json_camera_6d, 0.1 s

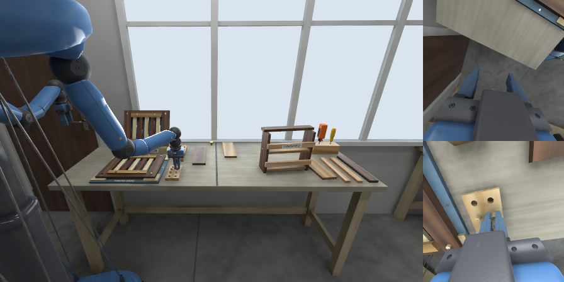R -214 161 1201, 0 92 38, 100 0 0, 10. L -923 -123 1234, 0 90 43, 23 42 -88, 63. Base. Camera 648, 0 -92 -38
{"right": {"position": [-0.214, 0.161, 1.201], "rotation": [0.003, -0.383, 0.924, 1.000, 0.001, -0.003], "gripper": 0.010}, "left": {"position": [-0.923, -0.123, 1.234], "rotation": [0.973, -0.102, 0.209, 0.233, 0.423, -0.876], "gripper": 0.063}, "base": [0.000, 0.000, 0.000]}

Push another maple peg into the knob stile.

{"right": {"position": [-0.214, 0.157, 1.198], "rotation": [0.003, -0.383, 0.924, 1.000, 0.001, -0.003], "gripper": 0.000}, "left": {"position": [-0.923, -0.123, 1.234], "rotation": [0.973, -0.102, 0.209, 0.233, 0.423, -0.876], "gripper": 0.063}, "base": [0.000, 0.000, 0.000]}
